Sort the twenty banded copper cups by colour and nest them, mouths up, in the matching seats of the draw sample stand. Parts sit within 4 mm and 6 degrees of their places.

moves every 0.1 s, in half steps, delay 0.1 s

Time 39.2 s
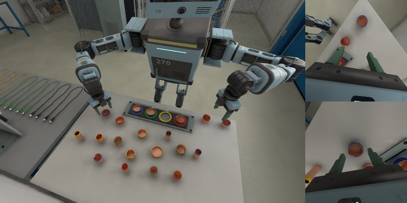C549 R426667376501600500574499568068e395607447 L589645354500600499521499402069e660596383

hold
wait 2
R500504500
R500510500
R500520500
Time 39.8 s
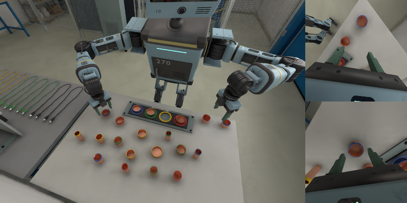C549 R426668376501600500574499568068e395607447 L589645354500600499521499402069e660596383

R500526500
R498522501
R498514501
hold
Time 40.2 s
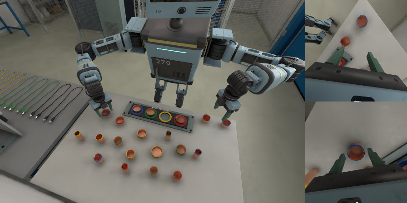C549 R426672376501600500574499568068e395609447 L589645354500600499521499402069e660596383

hold
R503500501500500500472
hold
R500500500
